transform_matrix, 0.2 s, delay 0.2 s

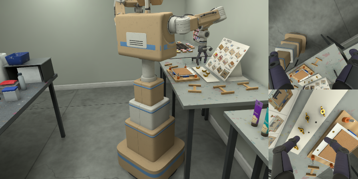R 415 -239 928, -1 1 -100, -98 21 1, 71, tips 0 -48 146, 0 40 147. L 391 430 1130, 0 0 -100, 98 18 0, 126, tips 0 101 127, 0 -103 129. Base. Camera -1124 -948 1412, 65 65 -40, 68 -73 -6
right matrix: -0.206 -0.979 -0.006 0.415 -0.979 0.206 0.008 -0.239 -0.007 0.008 -1.000 0.928; gripper: 0.071; thumb: 0.000 -0.048 0.146; index: 0.000 0.040 0.147
left matrix: -0.183 0.983 -0.001 0.391 0.983 0.183 -0.001 0.430 -0.001 -0.002 -1.000 1.130; gripper: 0.126; thumb: 0.000 0.101 0.127; index: 0.000 -0.103 0.129
base: 0.000 0.000 0.000

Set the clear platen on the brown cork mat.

right matrix: -0.034 -0.999 0.000 0.452 -0.999 0.034 0.001 -0.279 -0.001 0.000 -1.000 0.928; gripper: 0.047; thumb: 0.000 -0.032 0.146; index: 0.000 0.027 0.147
left matrix: -0.183 0.983 -0.002 0.391 0.983 0.183 -0.002 0.429 -0.001 -0.002 -1.000 1.130; thumb: 0.000 0.102 0.126
